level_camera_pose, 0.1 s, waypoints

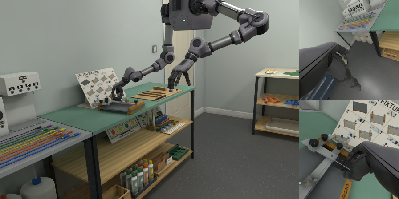R -276 470 1877, -8 98 -18, -92 0 39, 36, tips 14 22 124, 23 73 125, 5 72 125, -12 42 59, -28 39 54. L 146 263 1251, 0 100 0, 91 0 41, 96, tips 15 12 123, 26 -105 124, 5 -106 125, -16 -106 122, -40 -102 103. Base. Camera 541, -1 26 97, 100 4 0
R431618719492598482408500539036t500500500i500500500m500500500r500500500l500500500 L536566563500600500591500541096t500500500i500500500m500500500r500500500l500500500 B500500500

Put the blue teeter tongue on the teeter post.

R431609719492598482408499538035t500499500r500499506l500499505
